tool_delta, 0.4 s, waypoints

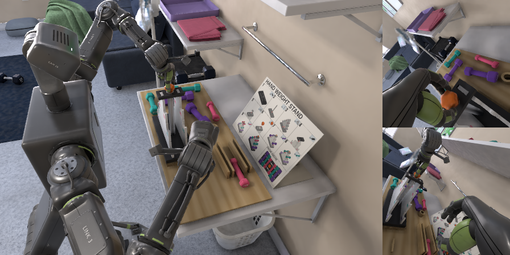R 23 594 611, 8 88 47, 15 -47 87, 35, tips 15 22 124, 24 72 125, 6 72 125, -10 40 66, -21 39 60. L -94 642 996, 1 100 1, -11 1 -99, 34, tips 16 -23 124, 24 -72 126, 6 -72 125, -10 -40 64, -21 -39 58. Base. Camera 953, 0 66 75, 100 1 0

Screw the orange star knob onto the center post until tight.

R499500500500500500501t501501500i500500500m500500500l500500500 L499501500499499554484t499487497i499509498m500510497r500500496l501499497 B500500500
